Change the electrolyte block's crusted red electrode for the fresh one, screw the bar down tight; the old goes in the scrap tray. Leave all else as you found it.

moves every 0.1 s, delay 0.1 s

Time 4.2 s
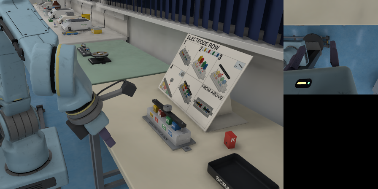C525 R485579352536590523559498419072e416514402

hold
B500495500
B500482500
B500466500
B500455500
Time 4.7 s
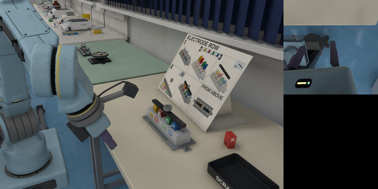C525 R486579350536590523559497419072e417514400

B500453499
B500457499
B500469500
B500486500
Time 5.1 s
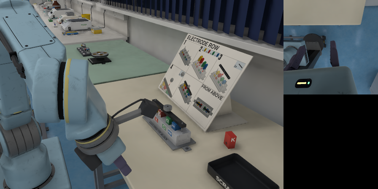C525 R495579330536590524559498419072e425514382

hold
hold
hold
hold
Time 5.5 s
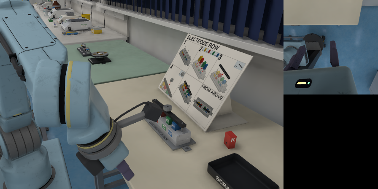C525 R495579329536590523559498419072e427514379

hold
R501500505500501501500
R503501511499502501497
R507501520498504502500
R509502529498506503494
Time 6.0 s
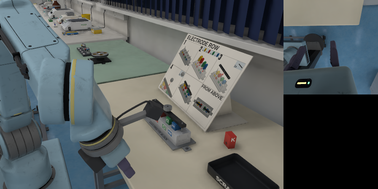C525 R496579331535591522558498418072e426514381

R512502539498507504500
R513502545498509505497
R515502549498510506500
R514502549497509506497
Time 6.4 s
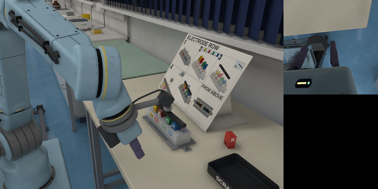C525 R500580344533593517550498413064e424511389

R515503549497509506500
R515503549498510506497
R515503549499510506500
R515502549499510506497
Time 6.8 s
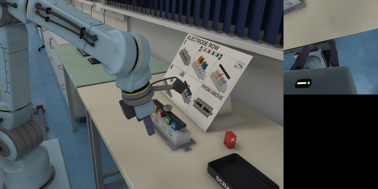C525 R508581368525596508535499406057e423511396

R514502549498510506500
R515503550498510506497
R514503549499510506500
R515502549500510506497
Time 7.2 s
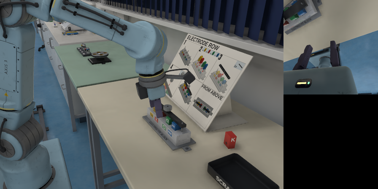C525 R515582390517598503521499402051e428511400

R515502550500509506500
R515503551500509506497
R514503549500509506500
R514502548500509506500e528511512
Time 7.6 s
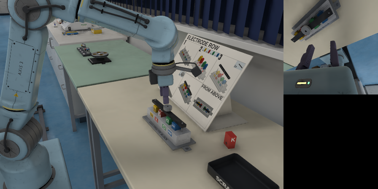C525 R522583411509600501507500400044e438514404

R512503541500508505500
R510505531500507504500e519510517
R506508520e511506518
R502509509500501501497e504503512
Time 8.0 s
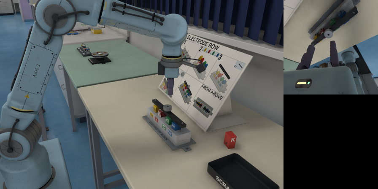C525 R527585428501600500495500400044e448519410

R500506500
hold
R500500500
hold
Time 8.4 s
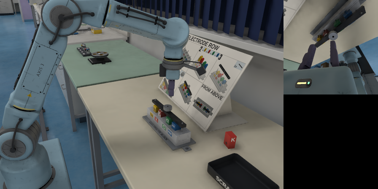C525 R528588431500600500493500400041e450520414

hold
hold
R499503497
R497506494
R495511489
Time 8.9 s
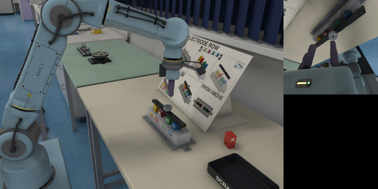C525 R527588431500600500493500400041e450519413

R493516485
R495519487
R497519493
R498519497e502502505
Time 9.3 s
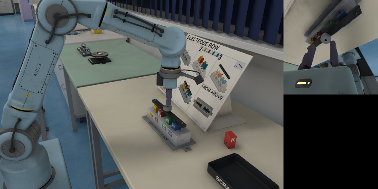C525 R525594426500600500493500400041e448519412

R499516500e502502508
R500510503e502501507
R501504503e501501505
R500501502
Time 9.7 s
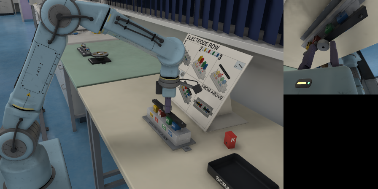C525 R525601426500600500493500400041e450520414

hold
hold
R500500501500500500460
R500500501500500500460
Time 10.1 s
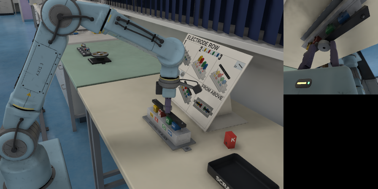C525 R525601426500600500493500400041e450520415

R500500500500500500462
hold
hold
hold
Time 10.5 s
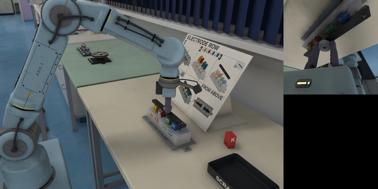C525 R525601426500600500493500400029e450520415

R500500499500498500500
R502500500500486500500
R504500500500471500500
R505500501500459500500
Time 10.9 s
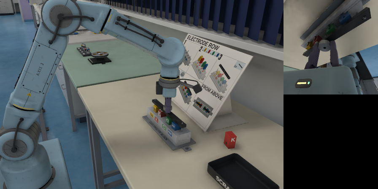C525 R525601426500600500502500400029e450520415

R506500502501450500500
R505500503501447500500
R504500504501445500500e507502489
R503500505501445500500e506502489
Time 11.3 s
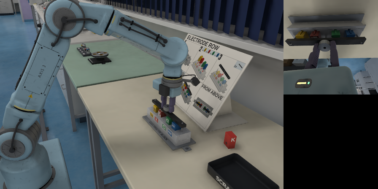C525 R527601427500600500566500425029e452521412

R502500506501444500500e506502490
R500500506501445500500e505502491
R499500507501445500500e504502492
R497500506500445500500e503502492
